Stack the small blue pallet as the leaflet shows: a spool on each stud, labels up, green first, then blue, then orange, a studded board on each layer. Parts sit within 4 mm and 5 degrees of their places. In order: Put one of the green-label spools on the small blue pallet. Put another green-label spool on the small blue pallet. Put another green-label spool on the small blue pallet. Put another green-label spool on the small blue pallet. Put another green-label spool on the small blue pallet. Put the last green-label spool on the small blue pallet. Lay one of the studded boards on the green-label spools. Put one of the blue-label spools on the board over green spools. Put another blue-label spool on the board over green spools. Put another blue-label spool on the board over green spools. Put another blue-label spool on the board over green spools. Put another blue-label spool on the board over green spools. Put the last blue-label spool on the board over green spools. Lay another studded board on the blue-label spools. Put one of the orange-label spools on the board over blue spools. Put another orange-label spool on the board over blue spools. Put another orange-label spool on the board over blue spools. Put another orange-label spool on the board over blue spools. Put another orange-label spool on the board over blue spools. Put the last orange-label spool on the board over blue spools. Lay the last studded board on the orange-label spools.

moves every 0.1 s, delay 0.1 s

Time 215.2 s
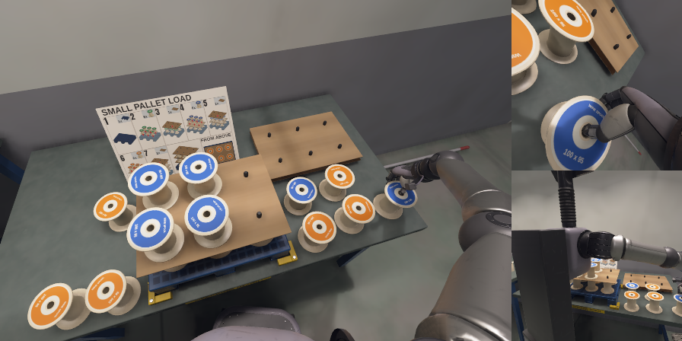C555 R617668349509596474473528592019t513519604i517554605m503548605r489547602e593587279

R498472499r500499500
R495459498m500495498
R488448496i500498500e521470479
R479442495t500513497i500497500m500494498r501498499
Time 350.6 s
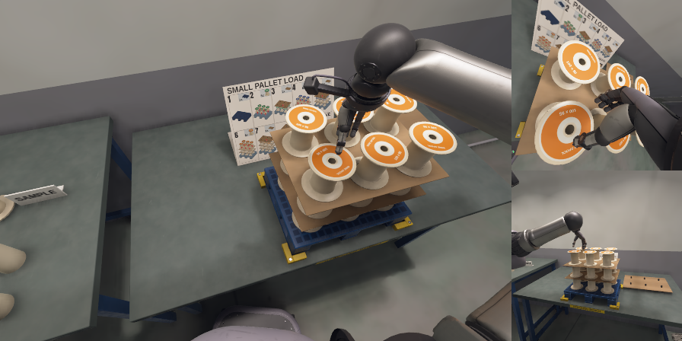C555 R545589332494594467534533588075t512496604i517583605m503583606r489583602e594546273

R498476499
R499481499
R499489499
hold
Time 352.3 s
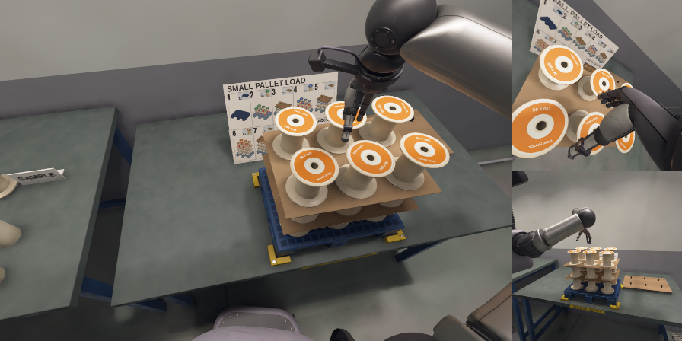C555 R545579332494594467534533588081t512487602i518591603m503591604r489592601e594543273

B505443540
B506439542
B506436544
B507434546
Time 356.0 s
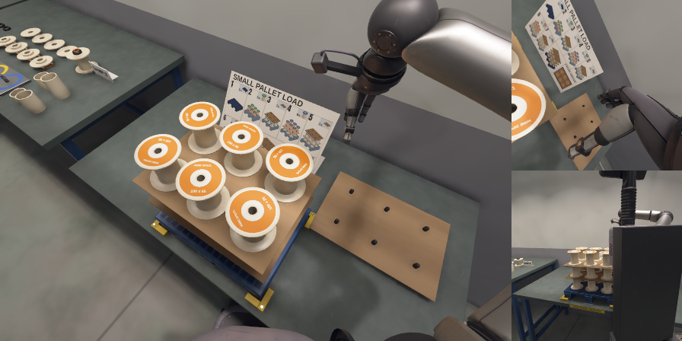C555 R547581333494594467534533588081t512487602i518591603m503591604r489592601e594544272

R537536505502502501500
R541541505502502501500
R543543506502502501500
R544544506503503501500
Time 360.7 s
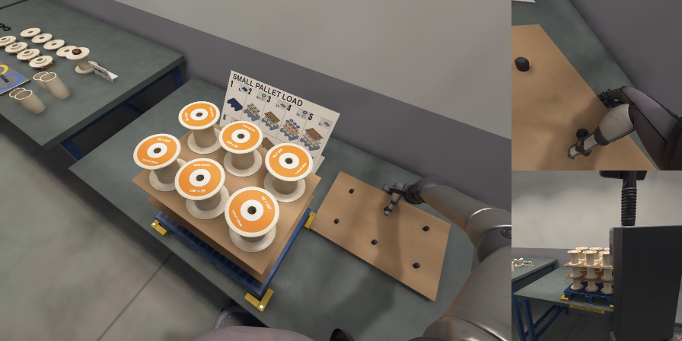C555 R616681343482597484544522587081t512487602i518591603m503592604r489592601e598588273

R498498499
R499500499
R499501500499500500500
hold
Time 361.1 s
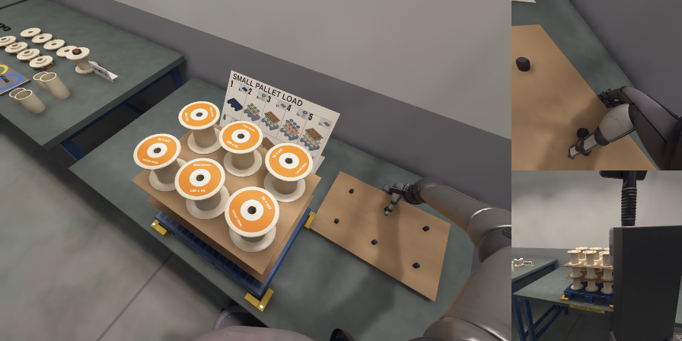C555 R616681343482597484544522587081t512487602i518591603m503592604r489592601e598588273

hold
R499499499
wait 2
R499497499501500500500
hold
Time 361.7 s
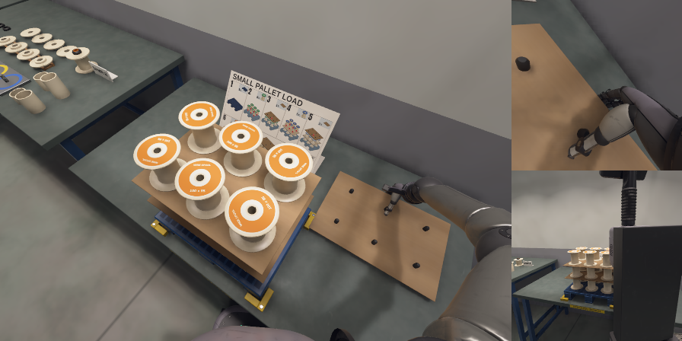C555 R615682343482597483544523587081t512487602i518591603m503592604r489592601e598588273

R499498499
R499500499
hold
hold
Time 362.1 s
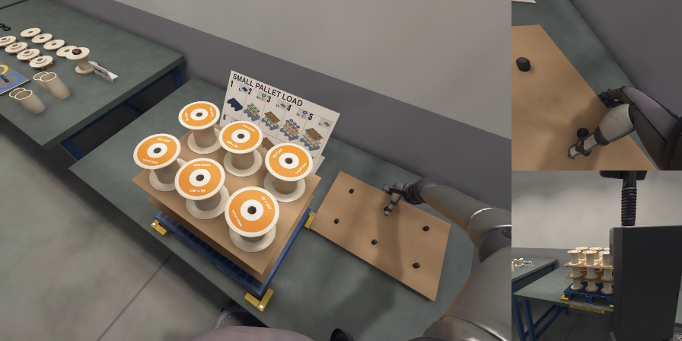C555 R616681343482597484544522587081t512487602i518591603m503592604r489592601e598588273

hold
R499498500
R499497500
R499498500
R499501500
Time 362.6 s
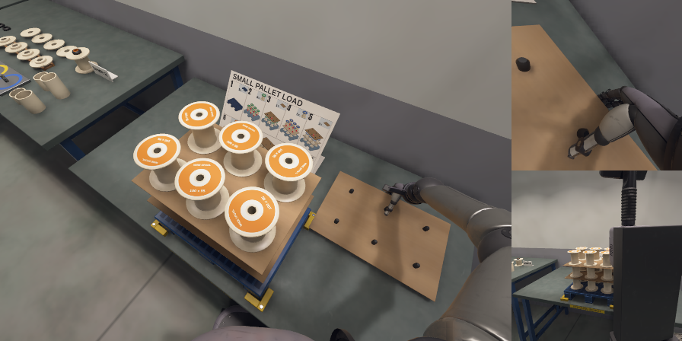C555 R616681343482597484544522587081t512487602i518591603m503592604r489592601e598588273

hold
hold
R499499499
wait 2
R499498499
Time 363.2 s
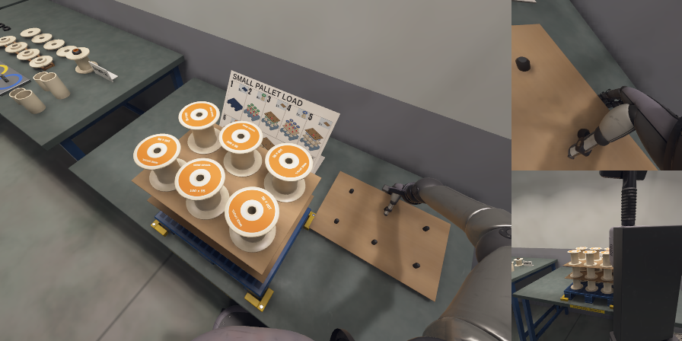C555 R615682343482597484544522587081t512487602i518591603m503592604r489592601e598588273

R500497499500500499500
R500498499
R499500500
hold
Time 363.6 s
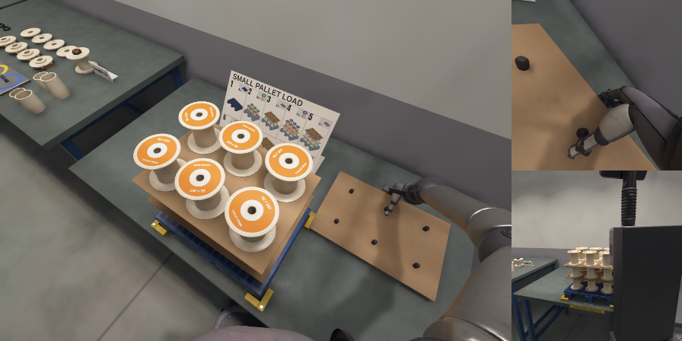C555 R616681343483597484545522587081t512487602i518591603m503592604r489592601e598588273

hold
hold
R499497499
R499496499
R499498499
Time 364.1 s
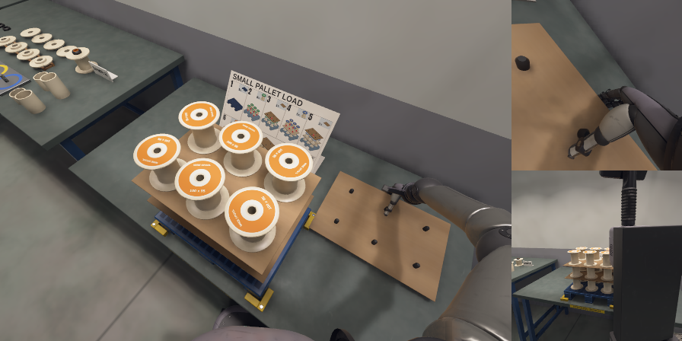C555 R616682343483597484544522587081t512487602i518591603m503592604r489592601e598588273

R499500499
R499501499
hold
hold
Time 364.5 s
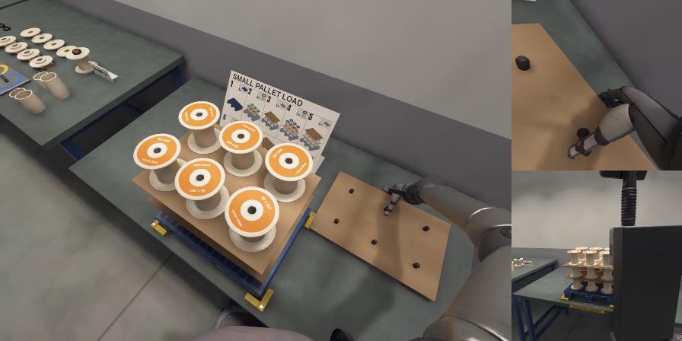C555 R616682343483597484545522587081t512487602i518591603m503592604r489592601e598588273

hold
R499498500
R499497500
R499498500
R499500499
hold
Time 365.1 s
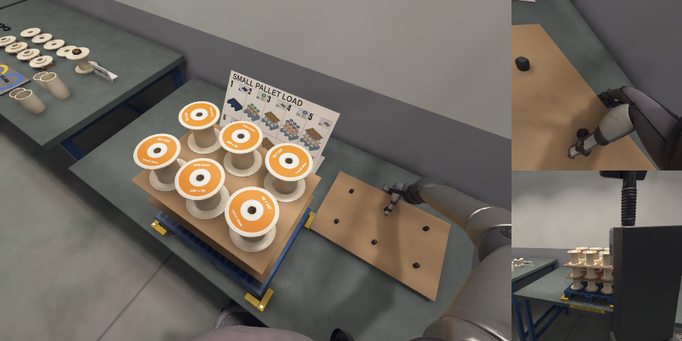C555 R616681343483597484545522587081t512487602i518591603m503592604r489592601e598588273

hold
hold
Rt500505502i500496502m500495501r500495501
Rt500512502i500488502m500488501r500487501
Rt500512502m500488501
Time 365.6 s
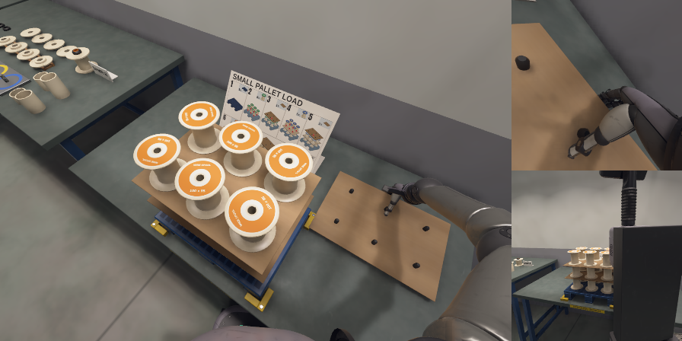C555 R616682343483597484545522587081t513488603i517590604m503591605r489591602e598588273

Rt500510500i500490500m500488500r500488500
Rt500499500i500502500m500488500r500489500
Rt500512502i500494502m500499500r500497500
Rt501525501i500486502m500499500r500498500
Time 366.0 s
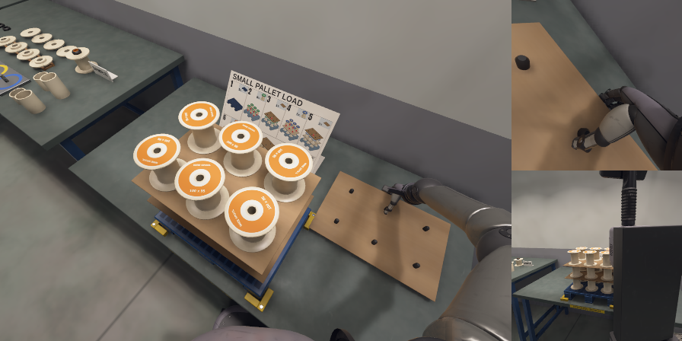C555 R616682343483597484545522587069t513497604i517581605m503577605r489577602e598588273

Rt502537498i500479501m500498500r501500500
Rm500496499r501496500
Rt501534497i499478500m500494499
Rm500495499
Rr500495500
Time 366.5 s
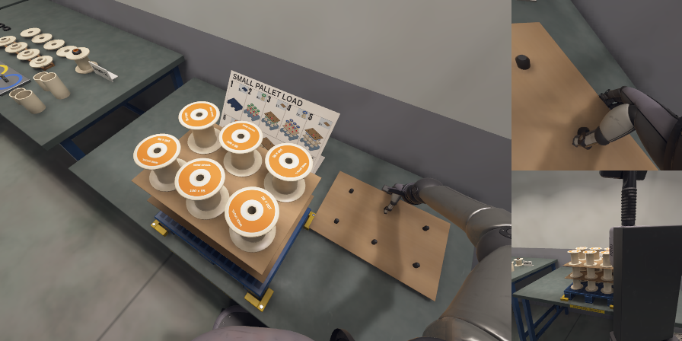C555 R615682343482597484544523587065t513500605i517581605m503573605r490576602e598588273

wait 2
R499498500500500501500
R500497500500501503500
R500495500499501505500
R500494499498501506500
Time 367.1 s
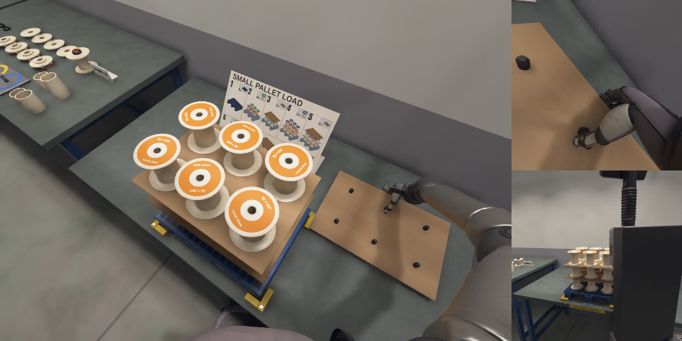C555 R615681343481597483544524586064t512500605i517581605m503573605r489575602e598588273

R500491499499501505500
R499490499499501504500r500495500
hold
R499494499
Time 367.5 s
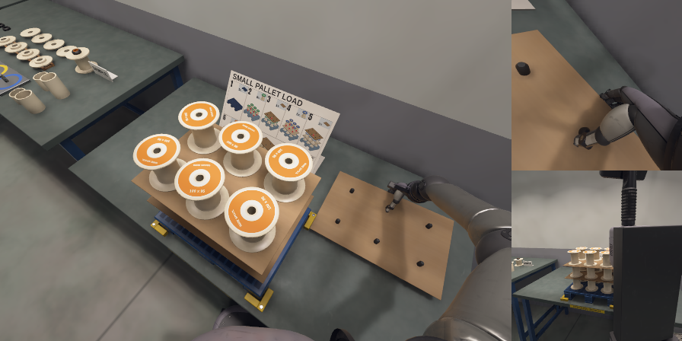C555 R616680343474595483544528586063t512501605i517581605m503573605r489574602e598589272

R499496499499500501500
Rt503532497i500478501r500497500
hold
R498496499
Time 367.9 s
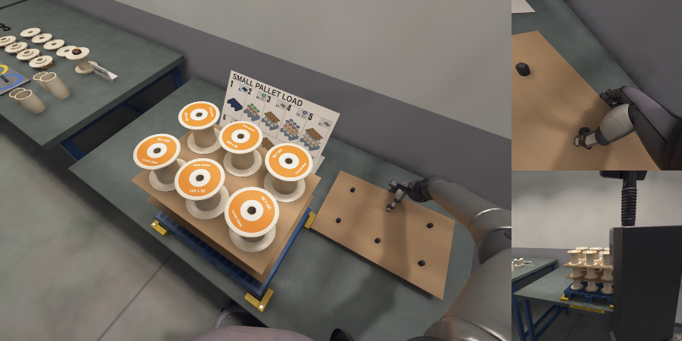C555 R616679343473595482544528585063t512501605i517581605m503573605r489574602e598588272

R499489499
R499479500
R499465499
R498453499e514475484
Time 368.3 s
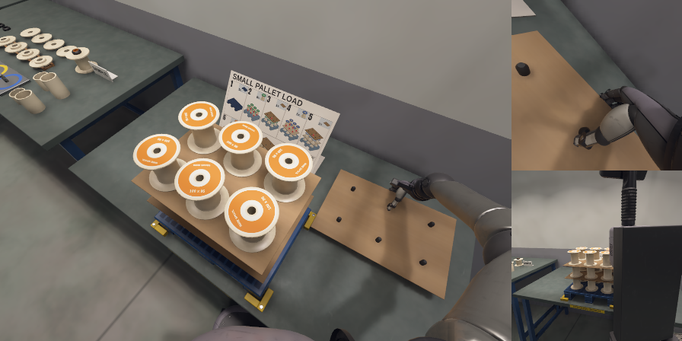C555 R616676343473595482544528585063t512501605i518581605m503573605r489574602e599586271

R499442499e515474480
R499435499
R499432499
R499431499
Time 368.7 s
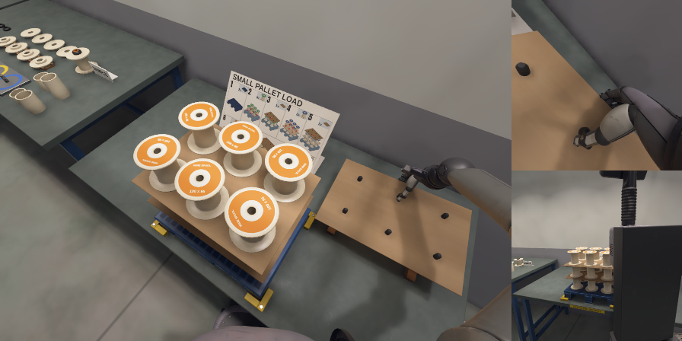C555 R616661343473595482544528585063t512501605i518581605m503573605r489574602e605577264

R499432499498500501500
R498432500
R498432500
R498431500
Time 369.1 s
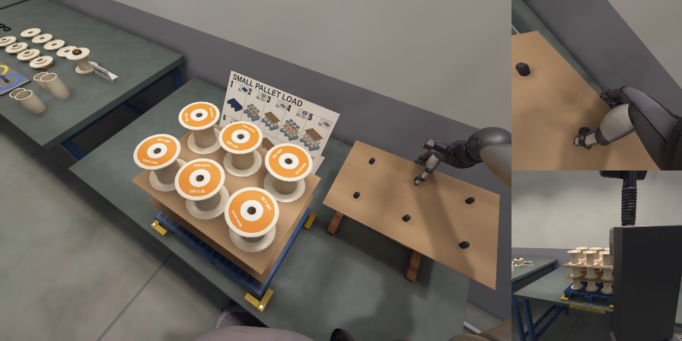C555 R616634343473595482544529585063t512501605i518581605m503573605r489574602e607569258

R498431499e500488498
R497432499e498488499
R488437500
R476442501
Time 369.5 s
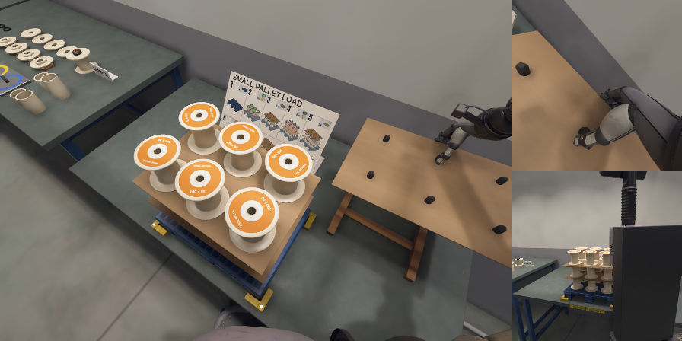C555 R615610343473595482544529585063t512501605i518581605m503573605r489574602e608565257

R461450502t504531497m500497501
R449459502
R441468502
R438474502500500501500
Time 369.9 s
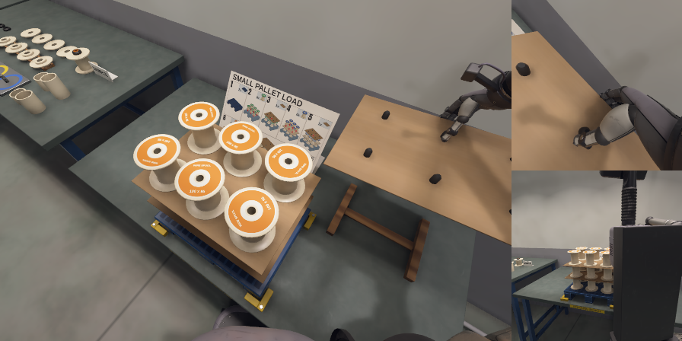C555 R604592344473595482544529585064t513501605i518581605m503573605r489574602e606559258

R436480502
R435484502e491490515
R434487502
R433490502499501501500
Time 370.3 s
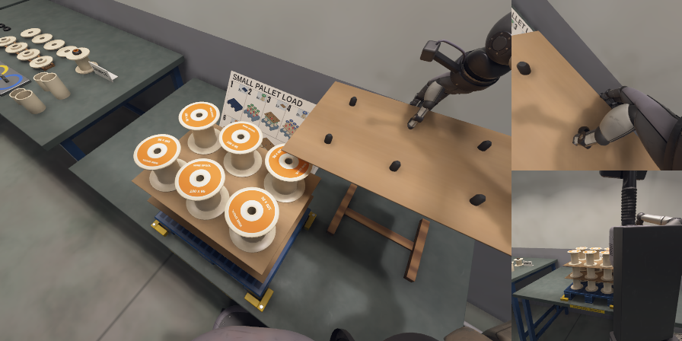C555 R582584345473595482544528585064t514501605i518581605m503573606r489574602e604554262

R433491502500501501500
R433493501e482487523
R433495501t501531497m501496500r500498500e479488525
R433496502e476487526
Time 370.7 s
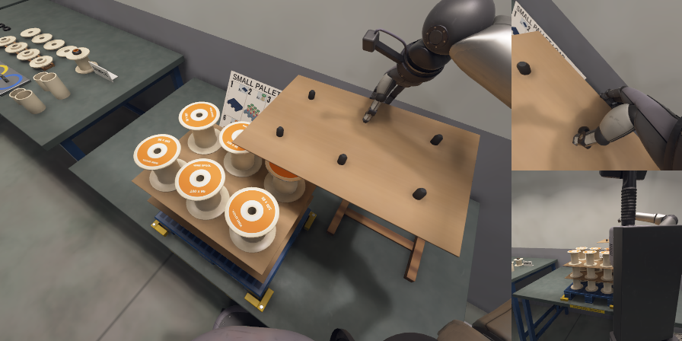C555 R558581346473595483545528585064t514501605i518581605m503573606r489574602e598549269

R433497502500500502500e472486527
R433498502e469486527
R433500502e466489528
R433501502e462489528
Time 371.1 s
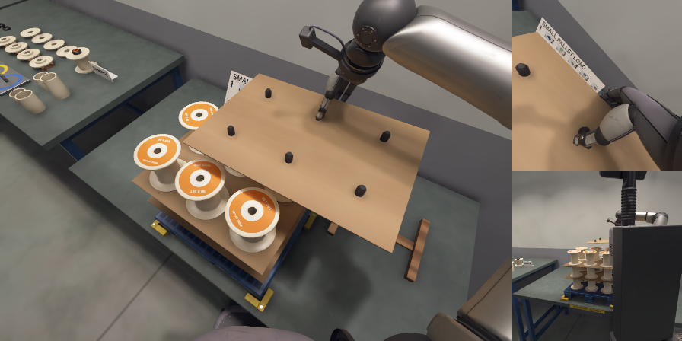C555 R537581346472595484544528585063t513501605i518581605m504573606r489574602e588544279

R433503501e459491527
R435505501e457493524
R442506501e459496521
R451507501500501501500e465499516
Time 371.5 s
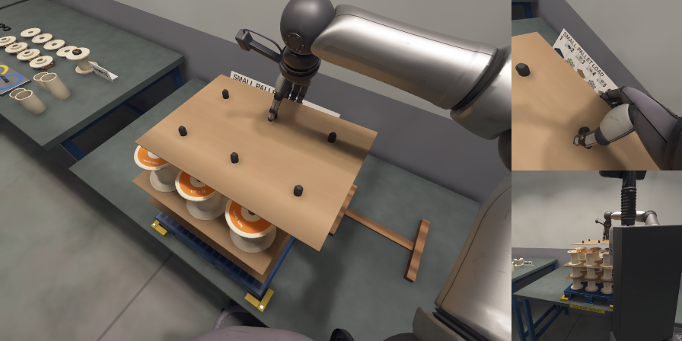C555 R513582347472594484544528585063t513501605i518581605m504573606r489574602e574541289

R466509500
R479510499
R491507499
hold
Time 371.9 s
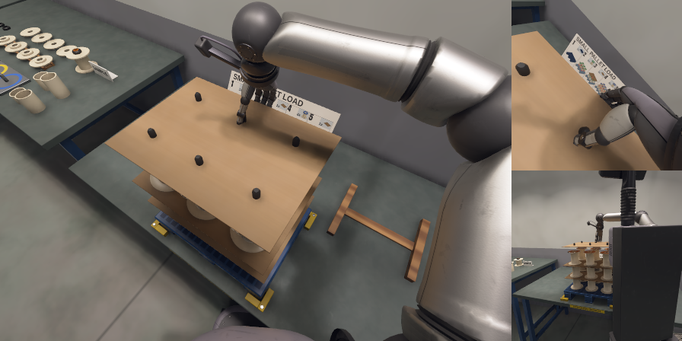C555 R497586348471594484545528585063t513501605i518581605m504573606r489574602e564540293

hold
hold
hold
hold
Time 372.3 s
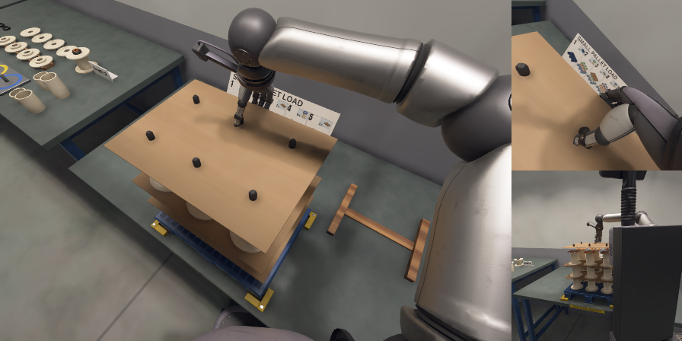C555 R496587348471594484545528585063t513501605i518581605m504573606r489574602e563541294

R500500499500500502500
R500502499
R501507499500500502500
R501510498500500502500
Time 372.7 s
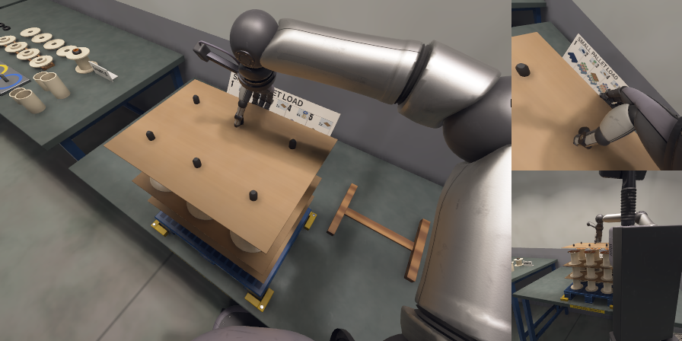C555 R496587348470594485545528585063t513501605i518581605m504573606r489574602e564541294

R501513498
R500514498i499477500r500496501
R499513498500500501500
R498510498
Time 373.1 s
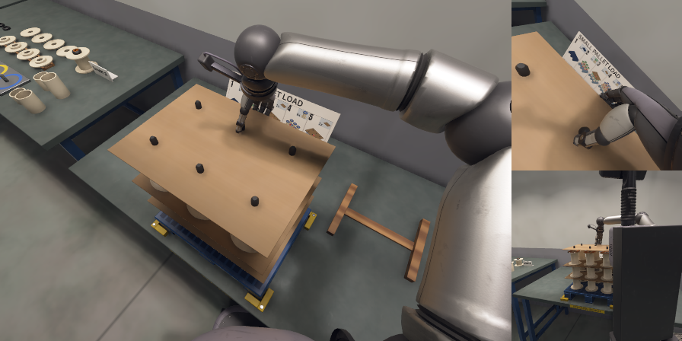C555 R497592348469594485544528585063t513501605i518581605m504573606r489574602e565542294

R498507497
R498504497
hold
hold
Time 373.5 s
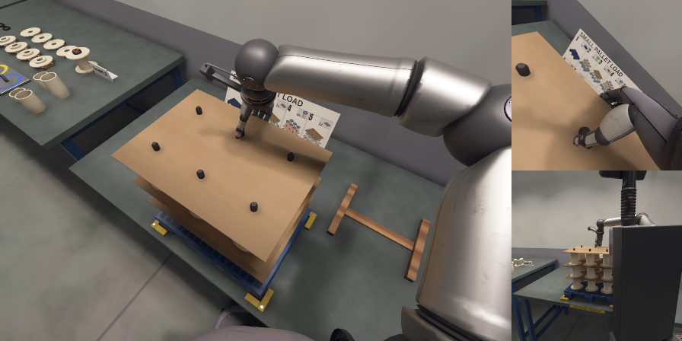C555 R496595347468594486544528585063t513501605i517580604m504573606r489574602e565543294

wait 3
R500499499
Re502504501
hold
hold
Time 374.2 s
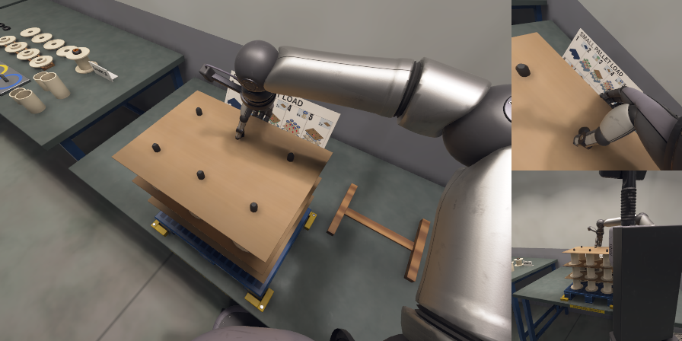C555 R496596347468594486544528585063t513501605i517580604m504573606r489574602e565544294

hold
R499500498500500500500t502523499i500484501m499498500
Rt501508501i500494501m500499500r500499500
Rt500499500i500501500m500501500r500501500
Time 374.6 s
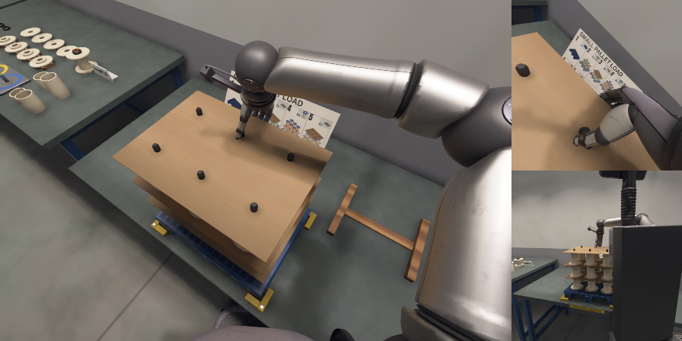C555 R496596347468594486544527585063t513501605i518580604m504573606r489574602e566544294

Rt500498500i500502500m501502500r500503500
Rt500498500i500503500m500504500r500504500
Rt500497500i500503500m500505500r500504500
Rt500490497i500509498m500516499r500514499
Rt500489497i500510498m500515499r500514499
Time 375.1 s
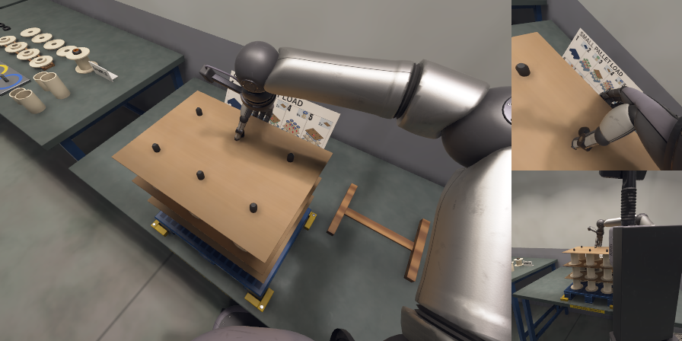C555 R496596347468594486544528585072t513496605i518585604m504577606r489578602e566544295

Rt500493498i500505499
Ri500500501
hold
R500498500
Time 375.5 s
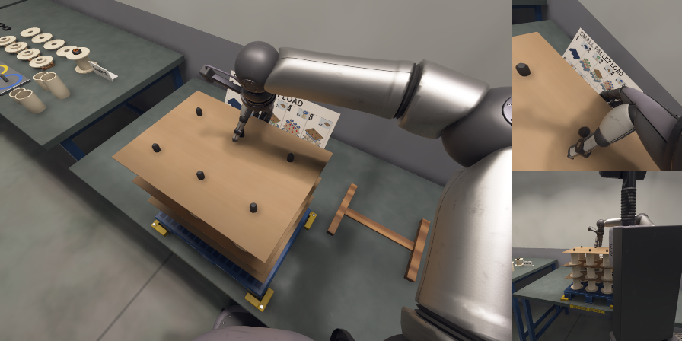C555 R496596347468594486544528585081t513487602i518593602m504591605r489592602e566544295

R500496501
R500489501
R499482500i500501499
R499471498
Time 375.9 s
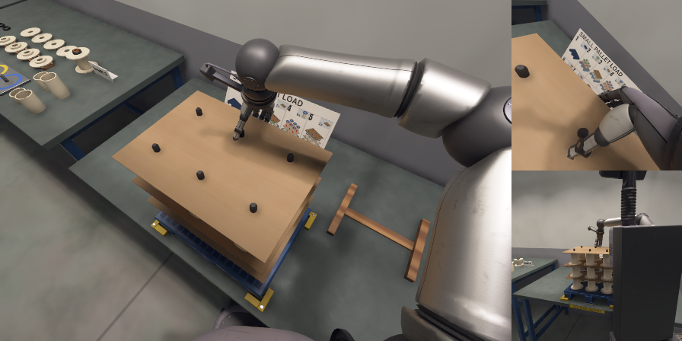C555 R496595347468594486544528585081t513487602i518590604m504592605r489592602e566544294

R498462496e497487495
R495455493e495484494
R491453488e492482493
R487456482e490481492
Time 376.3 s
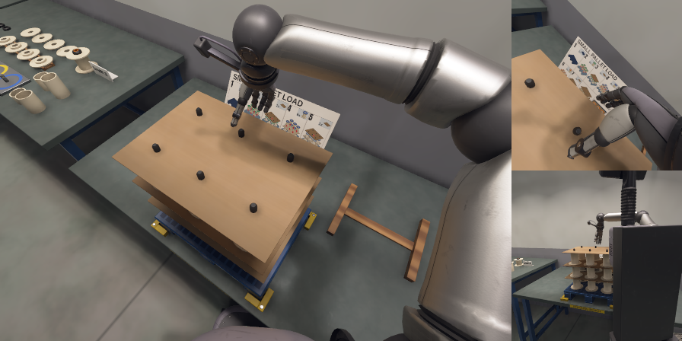C555 R496583347468594486544528585081t513487602i518588604m504592605r489592602e565539293

R484462477e490482492
R483471475e491484493
R484480476e492488495
R489489484
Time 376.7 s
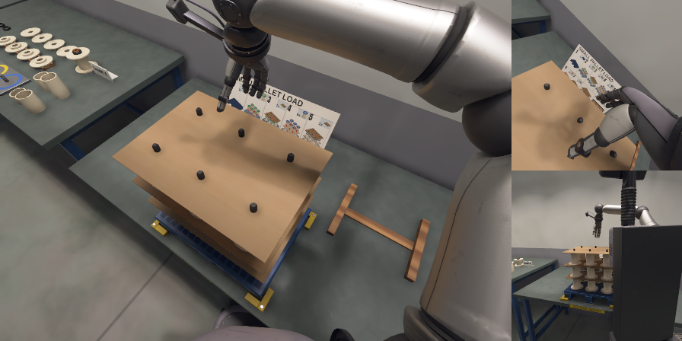C555 R491569339468594486544528585081t513487602i518588604m504592605r489592602e561533290

R494495492
hold
hold
hold
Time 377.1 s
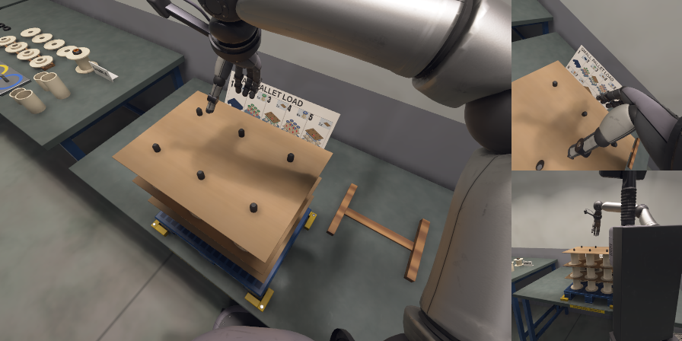C555 R489566335468594486544528585081t513487602i518588604m504592605r489592602e560531289

hold
hold
hold
hold
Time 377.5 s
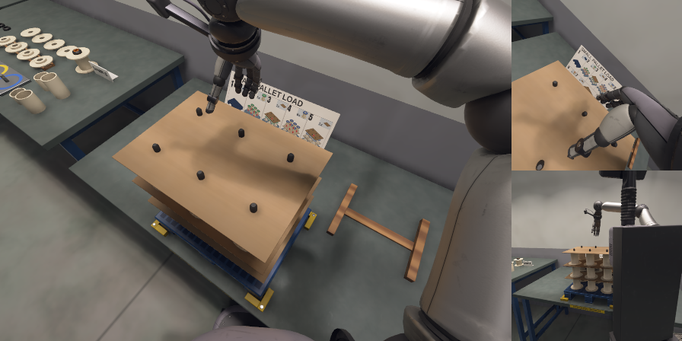C555 R489566335468594486544528585081t513487602i518588604m504592605r489592602e560531289

hold
hold
hold
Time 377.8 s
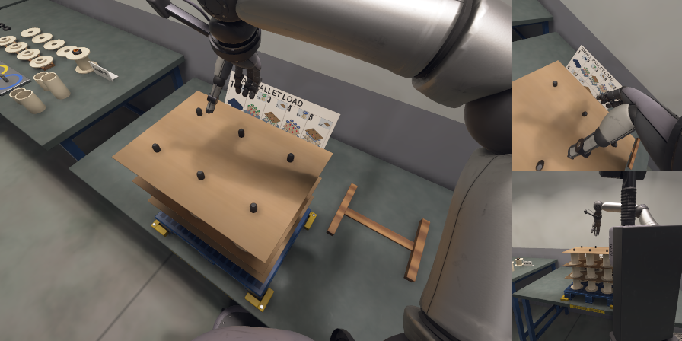C555 R489566335468594486544528585081t513487602i518589604m504592605r489592602e560531289

hold
hold
hold
hold
hold
hold
hold
hold
hold
hold
Ri500502499
done
